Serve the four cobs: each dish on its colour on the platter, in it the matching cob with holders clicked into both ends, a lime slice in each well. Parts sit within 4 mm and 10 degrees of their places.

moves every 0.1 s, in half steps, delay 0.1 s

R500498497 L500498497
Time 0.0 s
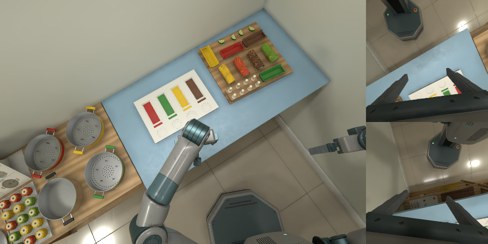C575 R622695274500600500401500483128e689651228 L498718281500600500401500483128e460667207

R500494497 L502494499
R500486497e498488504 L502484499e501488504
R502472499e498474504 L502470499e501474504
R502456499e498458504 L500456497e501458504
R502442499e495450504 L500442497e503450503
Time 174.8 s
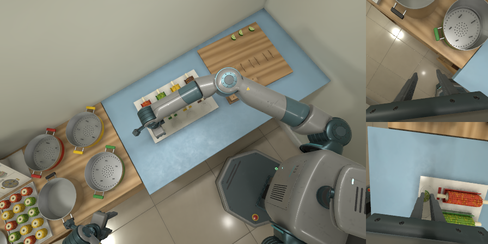C575 R450756306501600500450500587019e530680337 L402740199500600500525501597062e466694147

hold
L503498500
hold
R505498503
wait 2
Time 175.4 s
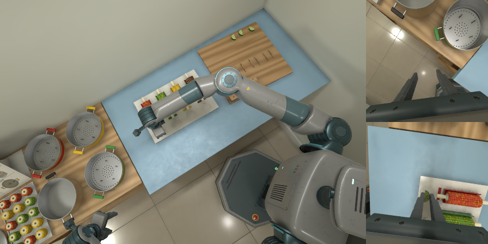C575 R451757307500600500450500587019e530680337 L402740199500600500525500597062e466694147

hold
hold
R503510500
R503522500
R503544500
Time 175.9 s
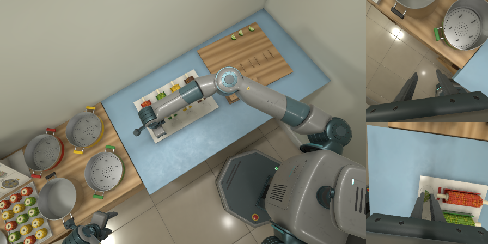C575 R451757307500600500450500587019e530680338 L402740199500600500525500597062e466694147

R501554502498500501500
R503552500
R501540502
hold
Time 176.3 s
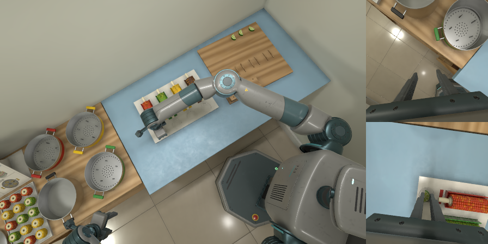C575 R450766307500600500450500587019e530685338 L402740199500600500525500597062e466694147

R504510502500500500513
hold
hold
hold
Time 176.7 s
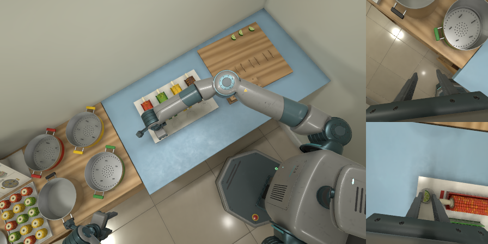C575 R451768307500600500450500587032e530687338 L402740199500600500525500597062e466694147

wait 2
R503480500
R503460500
R507424505
R515400514500496500500
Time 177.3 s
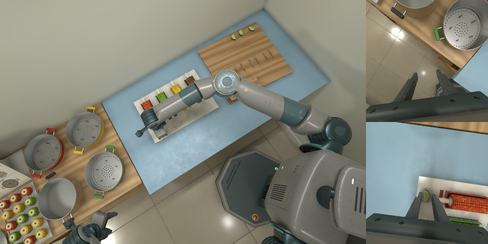C575 R450765307500600500450500587032e530686338 L402740199500600500525500597062e466694147

R531394542500488500500
R555408572500480500507
R574428603500472500500
R588444622499468498500
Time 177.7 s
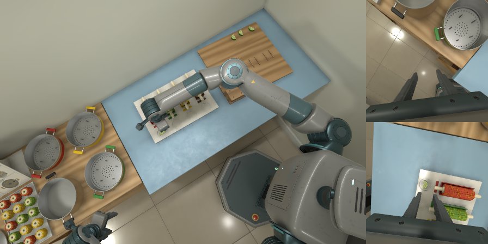C575 R456749314500600500444500583039e534677344 L402740198500600500525500597062e466694147

R598458633499464498500
R600468636499462498500e597484601
R601478637499462498500
R601484637500462500500
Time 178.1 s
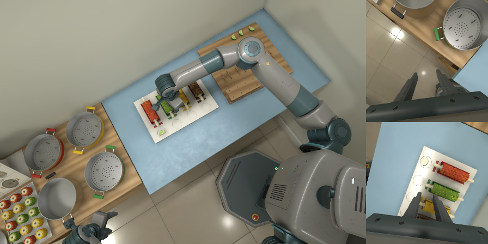C575 R471742336499600500428500569039e550672363 L402740199500600500525500597062e466694147

R603490639502462499500
R603494639502462499500
R603496639500464497500
R603498639500464497500
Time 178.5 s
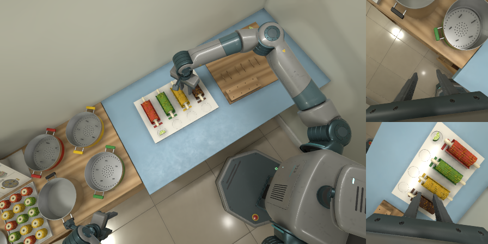C575 R488740359499600500415499552039e569672378 L402740199500600500525500597062e466695146

R603500639499464498500e603512551
R603500639500462500500
R603498639500462500500
R603498639502462499500
